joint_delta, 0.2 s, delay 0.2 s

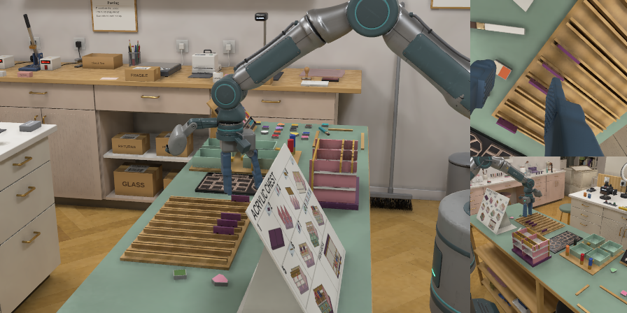R joints -3 44 82 0 53 64, 669 27 982, 0 -1 -100, 88 48 0, 63. Torso joints 235. Base. Camera 203 1395 1522, 30 -91 -30, -95 -31 -1

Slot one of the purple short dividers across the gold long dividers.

R459575424500499744500 B500500500
